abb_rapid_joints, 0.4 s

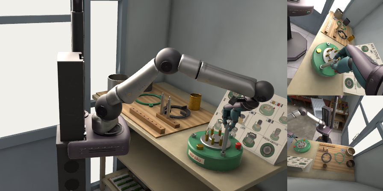R joints 38 46 15 57 21 102 -126, 532 -182 208, -1 4 -100, -19 98 5, 3, tips 15 34 124, 16 60 125, 7 45 62, -10 42 56, -22 42 51. Torso joints 616. Base. Camera -98 -1204 776, 23 90 -37, 97 -22 6
MoveAbsJ [37.8,45.5,14.6,57.1,21.2,102.4,-125.8], vmax, fine, tool0;
g_MoveTo 3.1;
Set_thumb [15.4,34.2,124.1];
Set_index [15.5,59.8,125.2];
Set_middle [6.7,44.9,62.4];
Set_ring [-10.1,42.3,56.0];
Set_little [-21.9,41.9,50.5];
Set_torso [616.1];
Set_base [0.0,0.0,0.0];

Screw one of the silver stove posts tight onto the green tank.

MoveAbsJ [37.9,45.9,14.6,58.1,21.0,101.2,-126.5], vmax, fine, tool0;
g_MoveTo 0.0;
Set_thumb [18.0,54.2,117.1];
Set_index [18.6,41.4,117.6];
Set_middle [6.6,44.9,62.3];
Set_ring [-10.2,42.5,55.8];
Set_little [-21.5,41.9,50.4];
Set_base [-0.1,0.2,0.0];
